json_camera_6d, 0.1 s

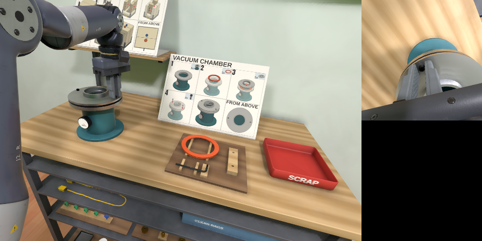R -225 -92 633, -8 88 47, -51 37 -78, 14. Base. Camera 405, 8 -87 -48
{"arm": {"position": [-0.225, -0.092, 0.633], "rotation": [0.859, 0.299, -0.416, -0.506, 0.368, -0.780], "gripper": 0.014}, "base": [0.000, 0.000, 0.000]}

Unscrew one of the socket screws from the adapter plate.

{"arm": {"position": [-0.226, -0.092, 0.633], "rotation": [0.543, 0.429, -0.722, -0.836, 0.195, -0.512], "gripper": 0.014}, "base": [0.000, 0.000, 0.000]}
